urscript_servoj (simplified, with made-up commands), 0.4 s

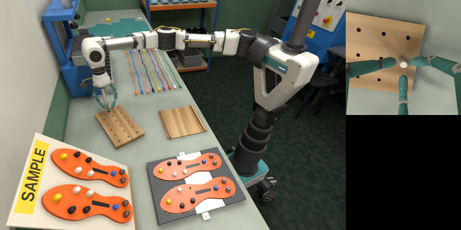R joints 94 39 -83 42 -95 94 -76, 726 -363 885, -1 1 -100, -18 -98 -1, 27, tips 0 -20 199, 17 10 199, -17 10 199. Torso joints 276. Base. Camera 777 452 1529, -34 -66 -67, -90 44 2
servoj([1.6487, 0.6731, -1.4423, 0.7410, -1.6658, 1.6362, -1.3252])
rq_move(215)
set_thumb([0.000, -0.020, 0.199])
set_index([0.017, 0.010, 0.199])
set_middle([-0.017, 0.010, 0.199])
set_torso([0.276])
set_base([0.000, 0.000, 0.0000])

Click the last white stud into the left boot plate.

servoj([1.6297, 0.6730, -1.4429, 0.7400, -1.6666, 1.6155, -1.3259])
set_thumb([0.000, -0.020, 0.200])
set_index([0.018, 0.011, 0.200])
